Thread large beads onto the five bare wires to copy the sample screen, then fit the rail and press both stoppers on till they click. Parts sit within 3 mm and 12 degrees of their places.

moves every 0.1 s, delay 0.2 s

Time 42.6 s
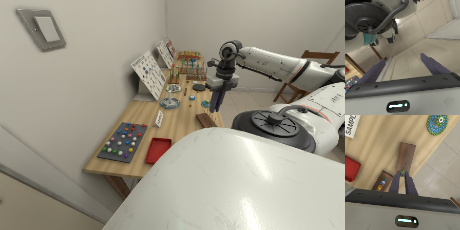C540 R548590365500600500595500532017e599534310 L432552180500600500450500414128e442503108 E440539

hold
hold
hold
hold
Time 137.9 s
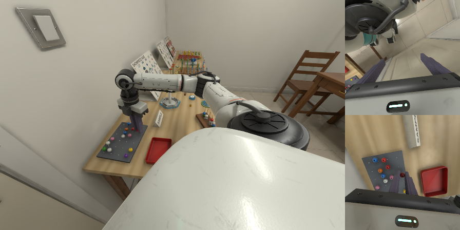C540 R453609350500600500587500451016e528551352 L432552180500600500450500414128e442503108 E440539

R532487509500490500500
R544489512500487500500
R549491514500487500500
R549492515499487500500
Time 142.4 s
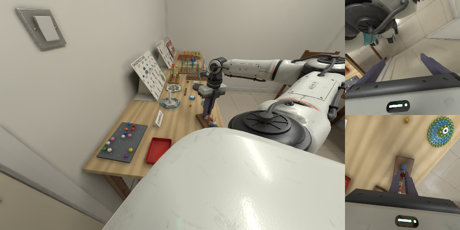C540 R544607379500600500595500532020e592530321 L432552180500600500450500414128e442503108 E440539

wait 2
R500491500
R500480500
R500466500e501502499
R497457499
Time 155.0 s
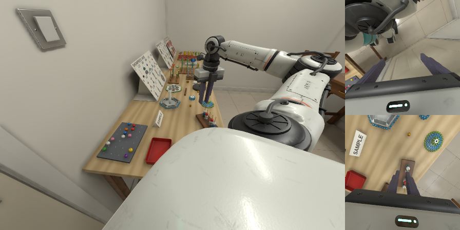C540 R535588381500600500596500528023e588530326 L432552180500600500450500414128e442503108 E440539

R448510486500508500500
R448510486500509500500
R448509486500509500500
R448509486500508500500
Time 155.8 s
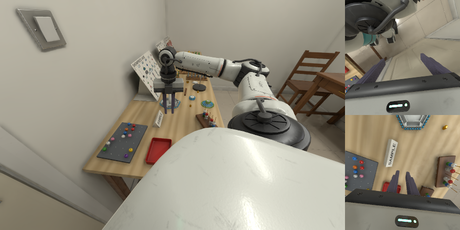C540 R488596368500600500600500502023e561539346 L432553180500600500450500414128e442503108 E440539

R448509487500508501500
R448509486500508501500
R448509486500508500500
R449509486501509500500
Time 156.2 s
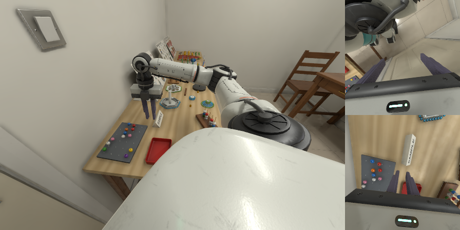C540 R464600362500600500599500489023e540545352 L432553180500600500450500414128e442503108 E440539

R450510487501509501500
R457510489500508501500
R466511491500507501500
R475515494
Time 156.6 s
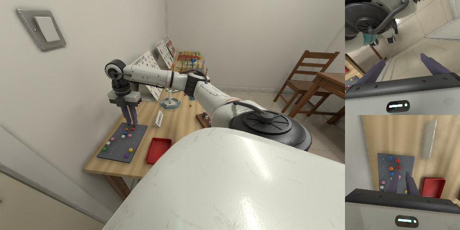C540 R442605356501600500597499475023e518550352 L432553180500600500450500414128e442503108 E440539

R483519496
R491515498
R498507499
R500503500
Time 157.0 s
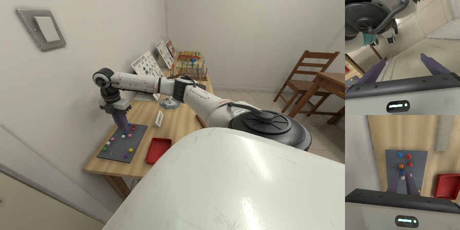C540 R432612353501600500596499471023e507553348 L432553180500600500450500414128e442503108 E440539

hold
hold
hold
hold
R500500500500498500500
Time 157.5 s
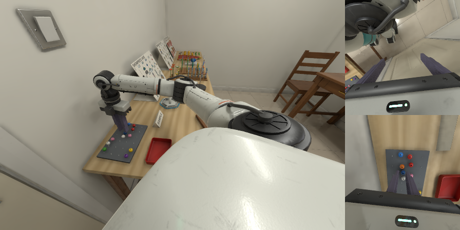C540 R432613353500600500596500471023e506554348 L432553180500600500450500414128e442503108 E440539

R500501500500495500500
R501502501500491500500
R501503502500488500500
R501503502500487500500
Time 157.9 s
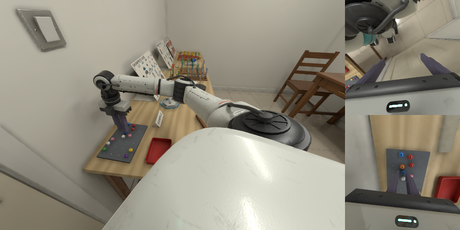C540 R432613353500600500597500476023e506554348 L432553180500600500450500414128e442503108 E440539

R501504501500489500500
R500506501500493500500
R500507501500496500500
R500509500
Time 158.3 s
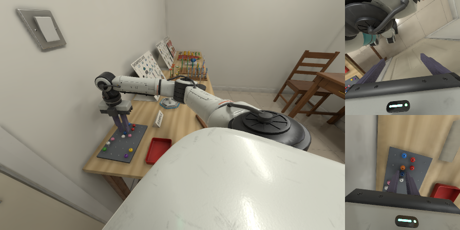C540 R432615354500600500600500494023e507554348 L432553180500600500450500414128e442503108 E440539

R500509500
R500506500e501498501
hold
hold
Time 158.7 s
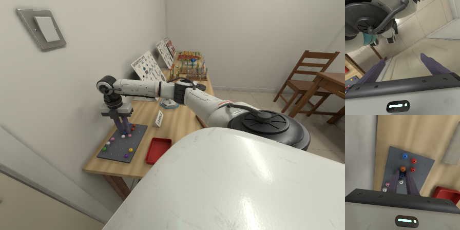C540 R432619354500600500600500496023e507555348 L432553180500600500450500414128e442503108 E440539

R500500500500500500491
R500500500
hold
hold
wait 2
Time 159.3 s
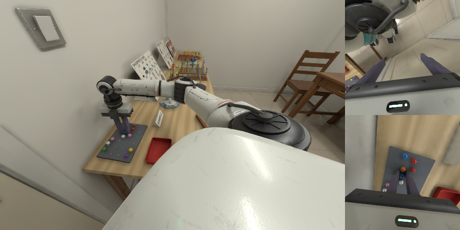C540 R432618354500600500600500496023e507554348 L432552180500600500450500414128e442503108 E440539

hold
R500500500500500500497
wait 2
R500491500
R501481500
R508468501
R518460501
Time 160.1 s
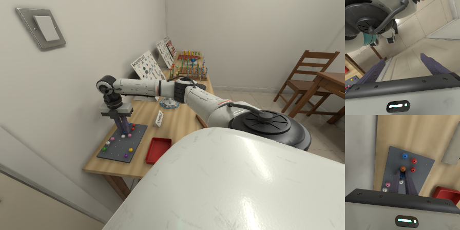C540 R432617354500600500600500496017e507553348 L432552180500600500450500414128e442503108 E440539

R533466501500497500500
R546479502500495500500
R552487503499494500500
R554491502499494499500
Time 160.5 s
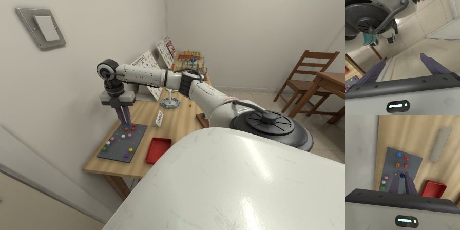C540 R441602355500600501600500498017e515548351 L432552180500600500450500414128e442503108 E440539

R555492502499495499500
R555492502499495499500
R555492502499495499500
R555493502499495499500
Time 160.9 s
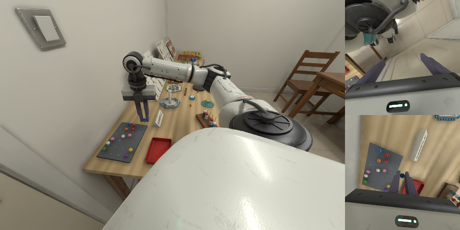C540 R464597356499600501600501506017e538545353 L432552180500600500450500414128e442503108 E440539

R555492502500495499500
R555492502500495499500
R554492502499495500500
R554492502499495500500
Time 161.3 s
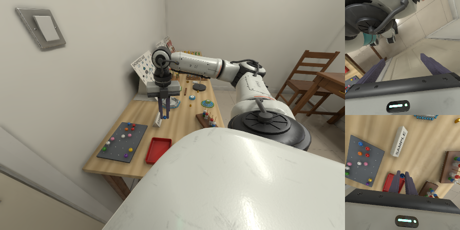C540 R489593357500600501599500514017e562539346 L432552180500600500450500414128e442503108 E440539

R554492502499495499500e542489465
R554492503500496499500e536493464
R554492503500496499500e533494462
R554492502500495499500e529495461
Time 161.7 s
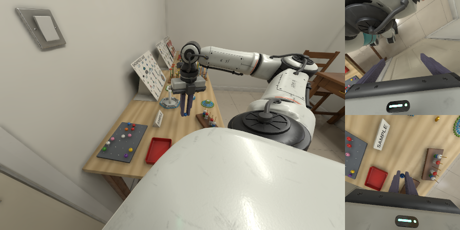C540 R513590358499600500598500522017e583532331 L432552180500600500450500414128e442503108 E440539

R553493502499494500500e524496462
R550495503499494500500e520499465
R540503502500496499500e513500474
R526509501e508501483
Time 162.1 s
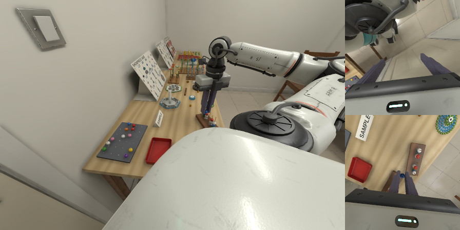C540 R537586359499600500596501529017e597530313 L432552180500600500450500414128e442503108 E440539

R512509501
R504506501
R500503501
R500501500
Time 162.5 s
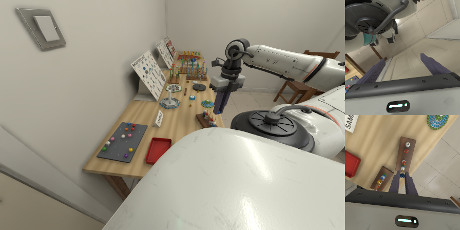C540 R550589359500600500595500533017e601530305 L432552180500600500450500414128e442503108 E440539

hold
hold
hold
R499505502
R498510503
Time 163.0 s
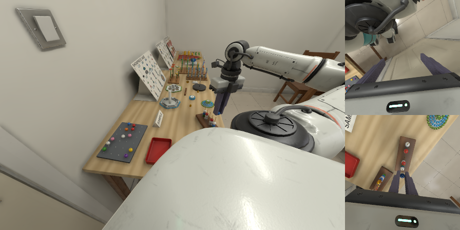C540 R550589359500600500595500532017e601530305 L432552180500600500450500414128e442503108 E440539

R498511503
R499510502
R500510500
R500510500
